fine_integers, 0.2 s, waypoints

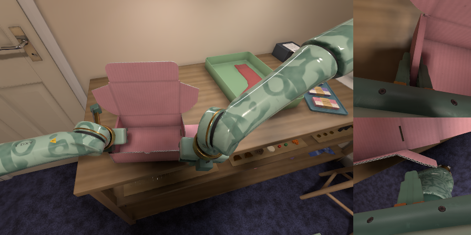R 366 -102 882, 21 13 -97, -15 -98 -16, 0. L 541 129 835, 61 -9 -78, -14 -99 0, 9. Base. Head -11 48. Camera 162 -15 1318, 65 -13 -75, -19 -98 0
36555,-10225,88161,-29667,2455,-3064,0,54062,12881,83547,29139,-2075,10116,895,0,0,0,-1930,8447

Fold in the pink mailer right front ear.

36217,-9998,83747,-29668,2508,-2826,0,54093,12895,82407,29144,-2058,10035,39,-12,3,2,-1928,8447
